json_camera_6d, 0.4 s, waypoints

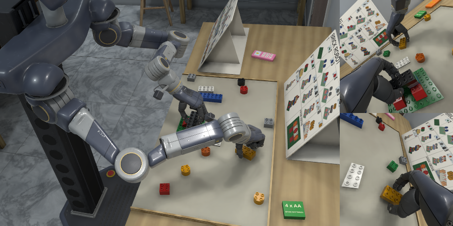R 261 126 1244, 10 74 67, 67 -55 51, 43, tips 15 17 125, 23 76 125, 7 76 126, -10 40 66, -22 39 60. L 85 29 1320, 11 79 61, -96 -7 27, 25, tips 15 -26 124, 23 -66 125, 7 -66 124, -10 -42 56, -22 -41 51. Base. Camera 976, -9 -74 -67
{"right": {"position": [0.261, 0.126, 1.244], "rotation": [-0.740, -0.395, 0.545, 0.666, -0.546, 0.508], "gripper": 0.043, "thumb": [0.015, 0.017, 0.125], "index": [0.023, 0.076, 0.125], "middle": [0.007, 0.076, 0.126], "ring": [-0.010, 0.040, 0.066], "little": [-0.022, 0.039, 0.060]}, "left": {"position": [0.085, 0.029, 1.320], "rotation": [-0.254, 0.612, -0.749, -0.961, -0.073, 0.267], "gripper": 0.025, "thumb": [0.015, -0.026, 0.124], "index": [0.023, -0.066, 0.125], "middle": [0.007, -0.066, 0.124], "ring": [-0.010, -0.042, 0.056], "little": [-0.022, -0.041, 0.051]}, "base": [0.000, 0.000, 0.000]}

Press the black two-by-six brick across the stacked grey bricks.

{"right": {"position": [0.263, 0.129, 1.245], "rotation": [-0.740, -0.395, 0.544, 0.666, -0.546, 0.509], "gripper": 0.029, "thumb": [0.015, 0.026, 0.125], "index": [0.023, 0.068, 0.125], "middle": [0.007, 0.066, 0.126], "ring": [-0.010, 0.040, 0.066], "little": [-0.021, 0.039, 0.060]}, "left": {"position": [0.085, 0.032, 1.323], "rotation": [-0.248, 0.662, -0.707, -0.964, -0.097, 0.247], "gripper": 0.029, "thumb": [0.015, -0.023, 0.124], "index": [0.022, -0.068, 0.125], "middle": [0.006, -0.068, 0.124], "ring": [-0.010, -0.041, 0.056], "little": [-0.021, -0.041, 0.051]}, "base": [0.000, 0.000, 0.000]}
